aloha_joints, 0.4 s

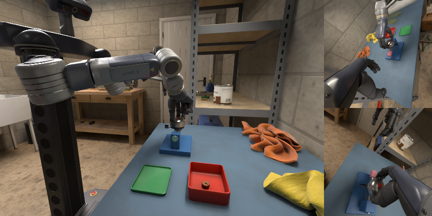R joints 37 82 -77 65 104 -73 -49, 583 -142 105, 0 -1 -100, 29 96 -1, 50, tips 15 15 124, 24 80 126, 6 80 125, -9 40 60, -21 40 54. L joints -47 77 61 95 -38 -110 -68, 521 79 182, 0 0 -100, -71 70 0, 55, tips 15 -12 124, 24 -82 125, 6 -82 126, -10 -40 66, -21 -39 59. Torso joints 548. Base. Camera 637 -708 279, -19 96 -21, 98 19 -1
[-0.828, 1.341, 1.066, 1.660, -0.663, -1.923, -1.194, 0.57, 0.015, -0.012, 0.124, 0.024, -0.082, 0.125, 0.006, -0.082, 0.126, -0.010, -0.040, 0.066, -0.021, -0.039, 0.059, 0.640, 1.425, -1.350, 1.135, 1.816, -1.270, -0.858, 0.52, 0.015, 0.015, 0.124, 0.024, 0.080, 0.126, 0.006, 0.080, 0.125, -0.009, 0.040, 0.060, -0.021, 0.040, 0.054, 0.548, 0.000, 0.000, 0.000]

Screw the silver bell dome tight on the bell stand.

[-0.828, 1.344, 1.062, 1.658, -0.665, -1.924, -1.192, 0.57, 0.015, -0.012, 0.124, 0.024, -0.082, 0.125, 0.006, -0.082, 0.126, -0.010, -0.040, 0.066, -0.021, -0.039, 0.059, 0.758, 1.508, -1.510, 1.492, 1.384, -0.993, 0.192, 0.37, 0.018, 0.045, 0.117, 0.022, 0.062, 0.123, 0.006, 0.063, 0.121, -0.010, 0.041, 0.057, -0.021, 0.041, 0.052, 0.546, 0.000, 0.000, -0.001]
